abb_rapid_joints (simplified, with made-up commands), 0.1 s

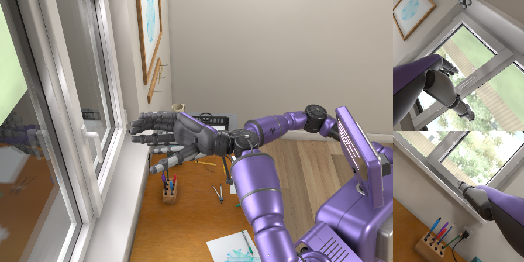R joints 114 -2 -87 78 -141 31 -125, 879 403 983, 45 48 -75, 39 65 65, 49, tips 97 182 130, 46 246 176, 8 269 178, -31 254 171, -69 211 155. L joints 34 133 20 117 62 -71 -15, 633 720 1431, 29 96 2, -96 29 7, 168, tips 26 19 216, 37 -178 220, 7 -183 219, -22 -184 213, -49 -181 180. Torso joints 175. Camera -186 1229 2295, 58 -52 -63, -67 -75 1
T_ROB_R: MoveAbsJ [113.7,-1.9,-87.4,77.6,-141.5,31.2,-125.4], v10, fine, tool0;
T_ROB_R: g_MoveTo 49.5;
T_ROB_R: Set_thumb [97.1,181.5,129.8];
T_ROB_R: Set_index [46.3,245.8,176.4];
T_ROB_R: Set_middle [7.7,268.6,178.3];
T_ROB_R: Set_ring [-31.4,253.8,170.7];
T_ROB_R: Set_little [-68.8,210.9,154.6];
T_ROB_L: MoveAbsJ [34.2,133.2,20.4,117.3,62.3,-70.6,-15.3], v10, fine, tool0;
T_ROB_L: g_MoveTo 168.0;
T_ROB_L: Set_thumb [26.4,18.8,216.1];
T_ROB_L: Set_index [36.6,-178.1,219.6];
T_ROB_L: Set_middle [6.9,-182.9,219.4];
T_ROB_L: Set_ring [-21.9,-184.0,212.8];
T_ROB_L: Set_little [-49.1,-180.8,180.0];
Set_torso [174.6];

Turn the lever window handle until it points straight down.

Stop;
